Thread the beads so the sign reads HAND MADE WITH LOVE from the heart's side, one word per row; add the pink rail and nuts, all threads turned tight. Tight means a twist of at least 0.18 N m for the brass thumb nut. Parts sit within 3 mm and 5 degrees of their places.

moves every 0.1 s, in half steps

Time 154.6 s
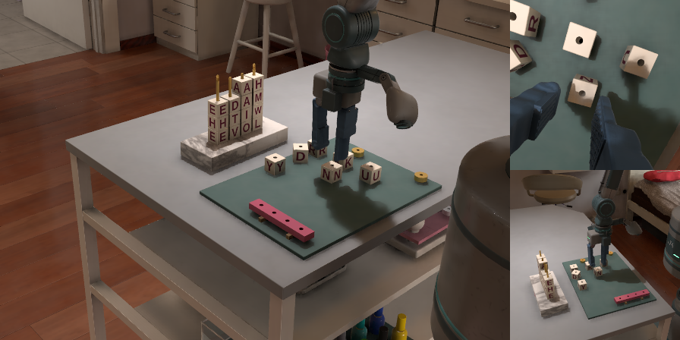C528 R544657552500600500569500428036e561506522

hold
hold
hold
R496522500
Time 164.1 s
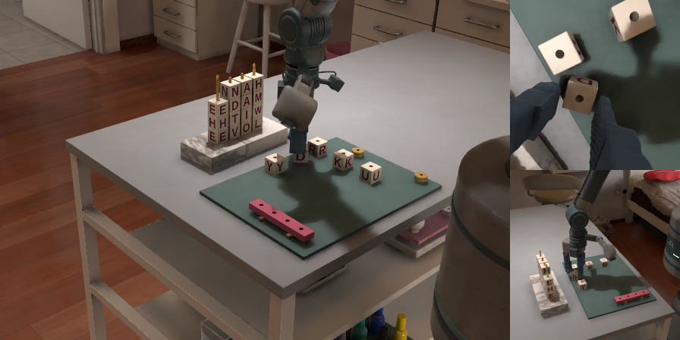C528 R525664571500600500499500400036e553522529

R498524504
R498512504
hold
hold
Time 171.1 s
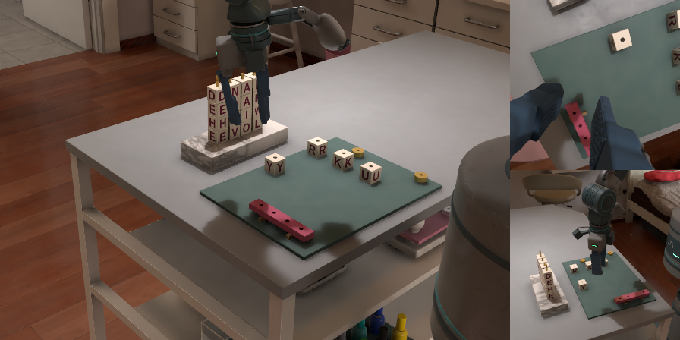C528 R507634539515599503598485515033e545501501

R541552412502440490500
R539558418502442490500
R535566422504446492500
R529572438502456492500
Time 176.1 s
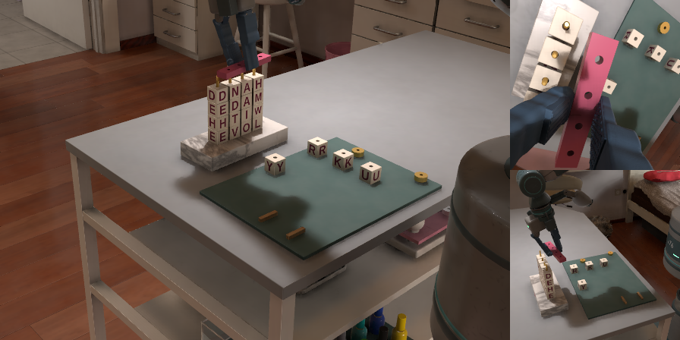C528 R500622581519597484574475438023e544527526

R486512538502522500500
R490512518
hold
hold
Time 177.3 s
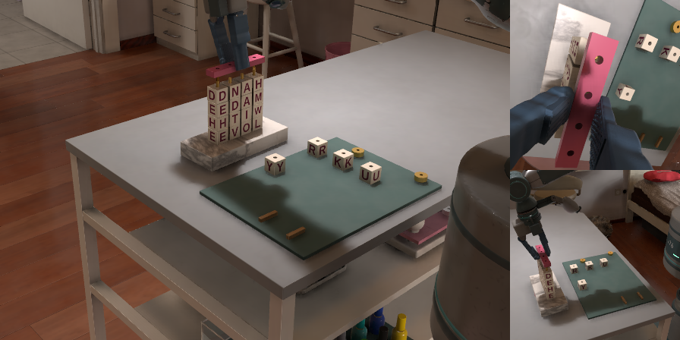C528 R496626589517597483568476431023e542541531

R496510504
R496518504
R496524504
R496526502
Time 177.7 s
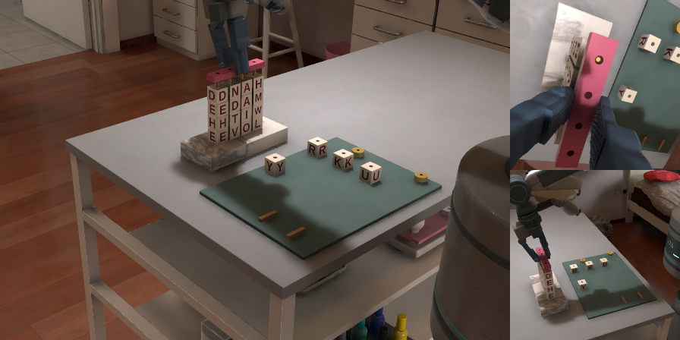C528 R496629589517597483568476431023e541542531

R496528502
R496526502
R496518502
hold
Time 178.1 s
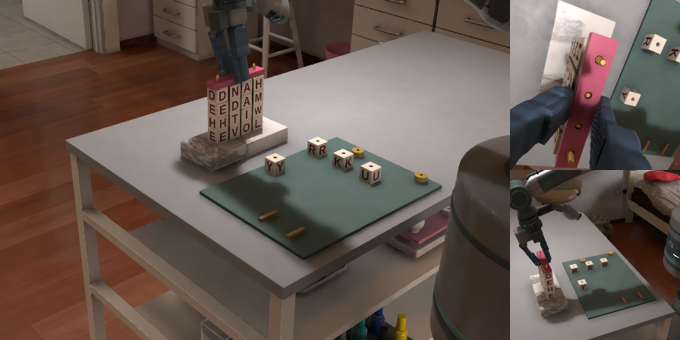C528 R496632589517597483568476431023e541544532

hold
R496506502500500500510
R496506502500500500508
hold
hold
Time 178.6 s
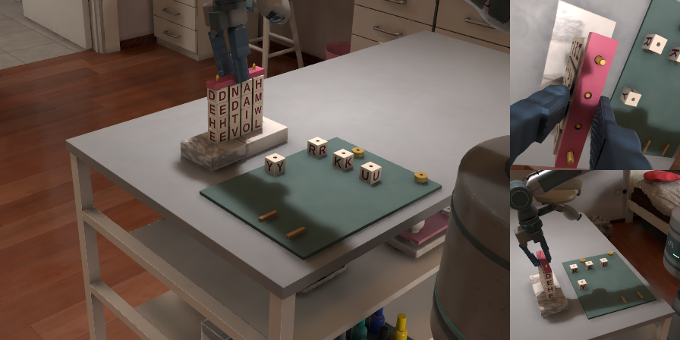C528 R496632589517597483568476431031e541544531

hold
hold
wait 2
R498492502
R500480500
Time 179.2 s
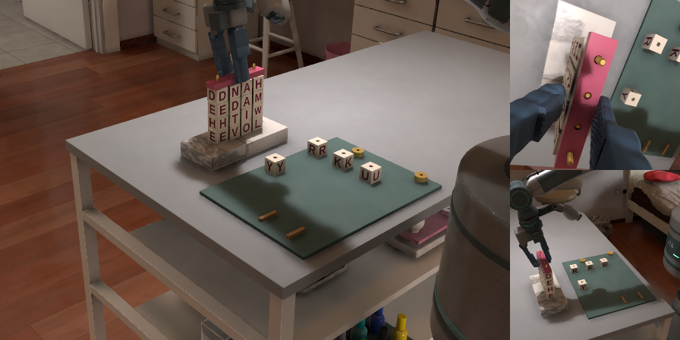C528 R496632589517597483568476431031e541543531

R500462500
R500454500
R508458500
R522472498500496500500
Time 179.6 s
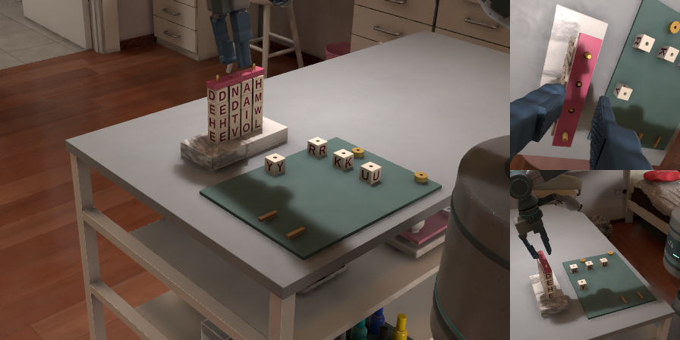C528 R498623588516597483568476431031e543537530

R550488495500490500500
R576498491500486500503
R596512487500484500500
R604520485502482500500
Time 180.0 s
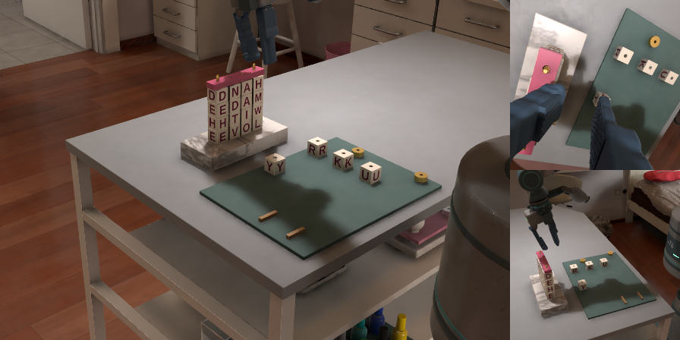C528 R512622586517597485574477437033e551522528

R606528483502482500500
R604532483502482500500
R604538485500482500500
R602544485500482500500
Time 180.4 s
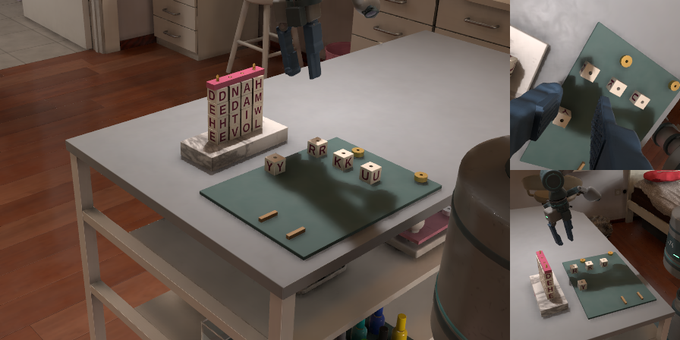C528 R535628583517598489582480447034e561510526

R598552487500484500500
R592560487502486500500
R580572489502486500500
R568580489500488500500
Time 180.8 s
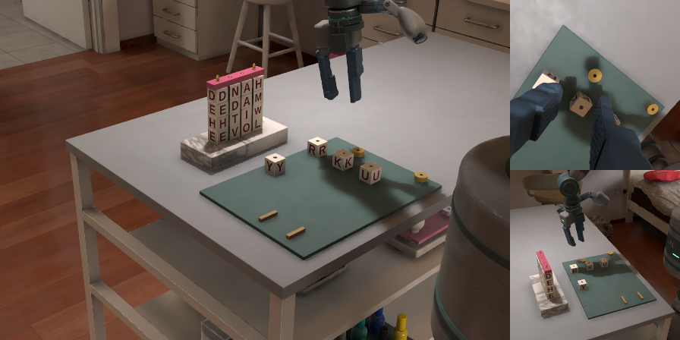C528 R554640581517598491588481456034e569508529

R548582493500492498500
R530578496500496498500
R510560498
R502540498
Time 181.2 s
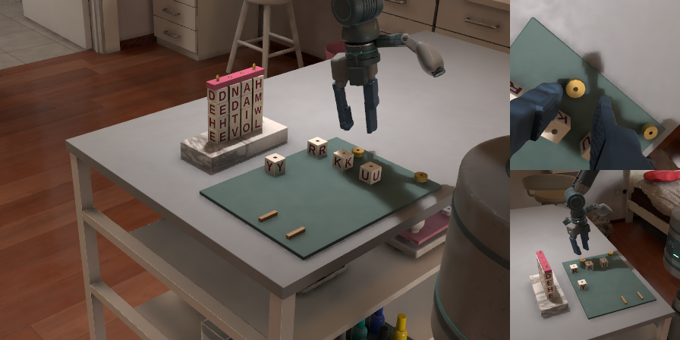C528 R562655579517598491589481460034e570516535

R498520500
hold
hold
hold
R496518502500502500500
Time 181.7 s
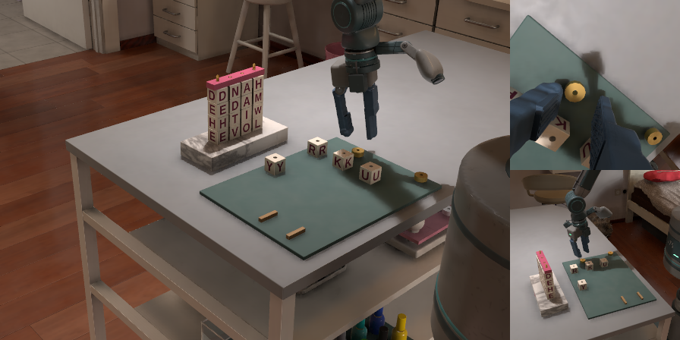C528 R562657579517598492589481459034e570517536

R494534502500504500500
R496544502
R496542502
R498538500
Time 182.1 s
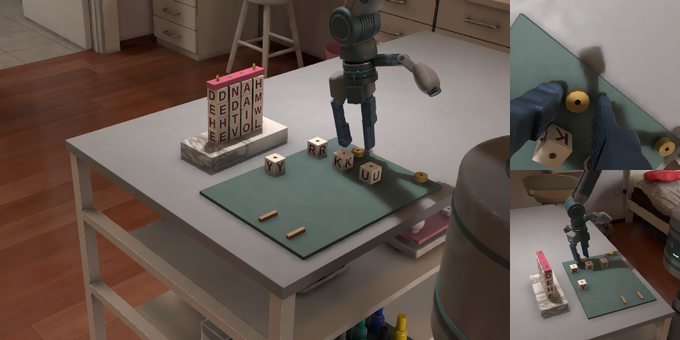C528 R562665580517598491589481458034e568522539

R498530500
R494518502
R490508504
hold
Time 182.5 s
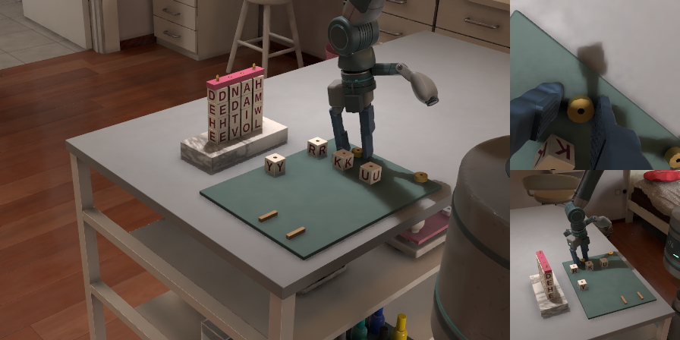C528 R561668580517598492589481458034e567525540

R496502502
R498502502500500500480
hold
hold
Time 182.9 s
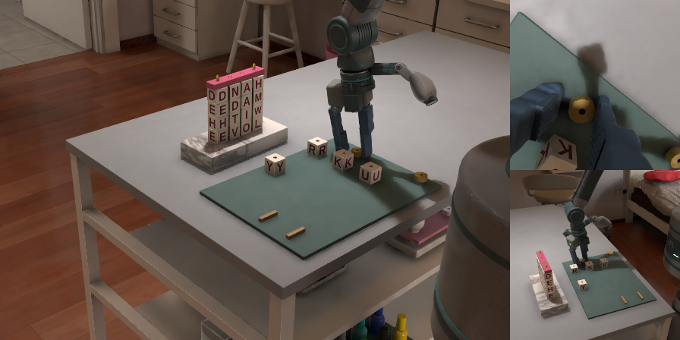C528 R561668580517598492589481458032e567525540

hold
hold
hold
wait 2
R498478500
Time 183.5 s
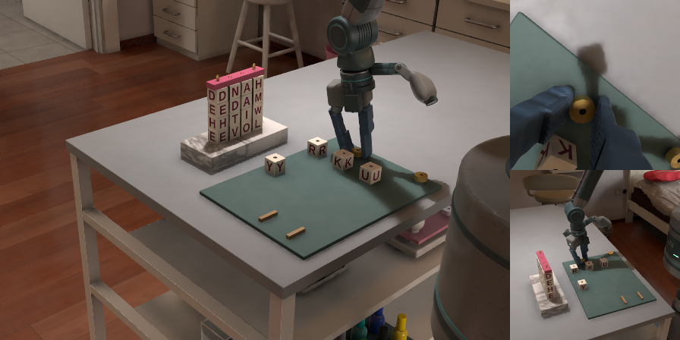C528 R561668580517598492589481458024e567525540

R496450500
R492418502
R486404504500496498500
R474398510500492498500
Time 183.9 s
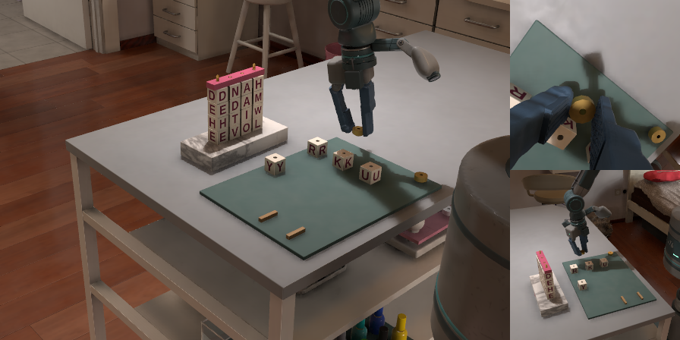C528 R560653580517598493589481459024e569515534

R460400514498488500500
R444410519498484500500
R432422525500478500500
R418440529500474500500
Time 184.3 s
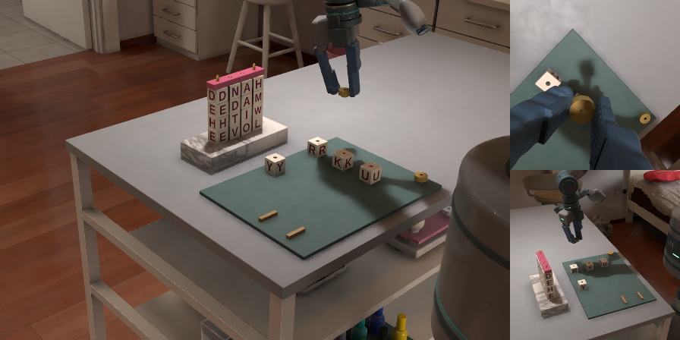C528 R550634584518598494593481469024e567507527

R408452533500470500500
R400466537500468500500
R396472539500466500500
R396480537500466500500
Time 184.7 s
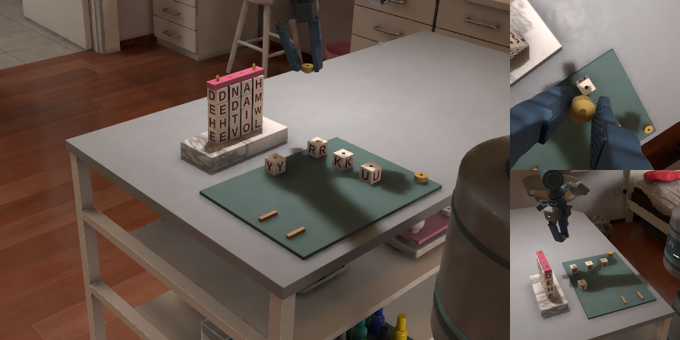C528 R530625590519598498598480491024e559512526

R396482537500466500500
R406486533502470502500
R418492529502474502500
R442504521502482502500
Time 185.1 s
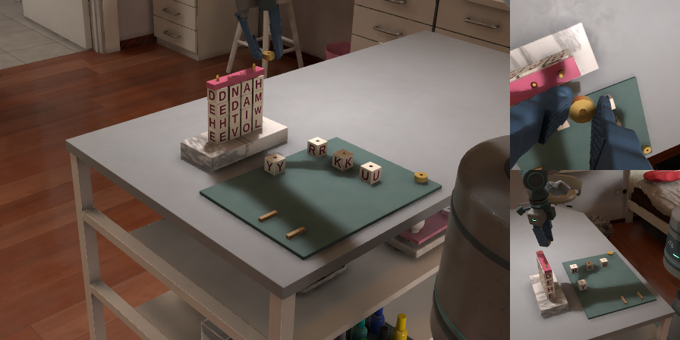C528 R512621597519598502597481512024e550522527

R460512516500488500500
hold
R492506504
R496502502
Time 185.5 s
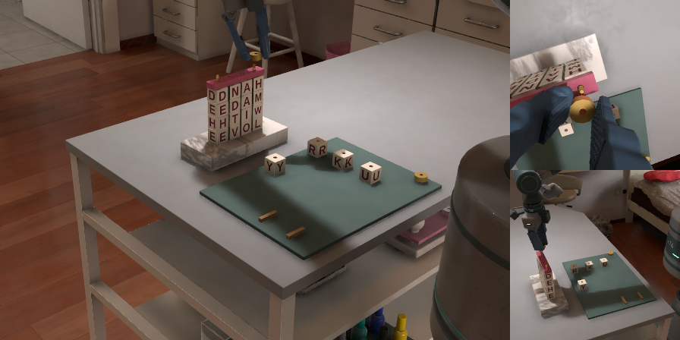C528 R507623598519598503596481518024e547527528

hold
R496504504
R494508510
R492510516
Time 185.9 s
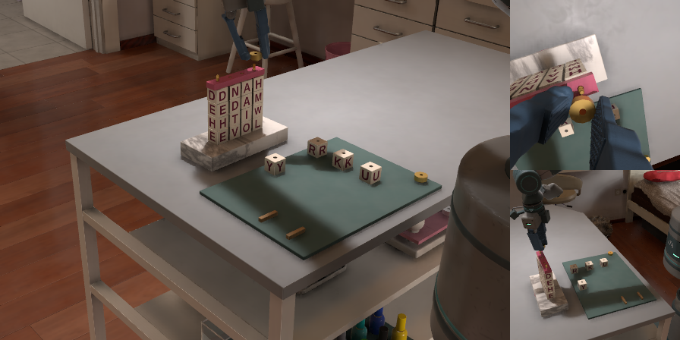C528 R507623599519598503597481517024e547528529

R492516516
R496518510
R496512504
hold
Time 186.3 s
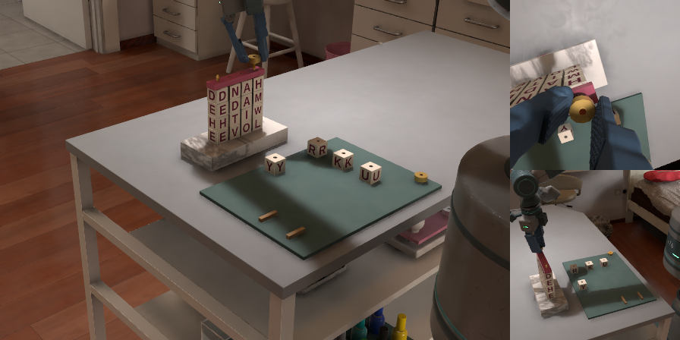C528 R506625601519598503597481517024e546531530

R496504500
hold
hold
hold
R498508502
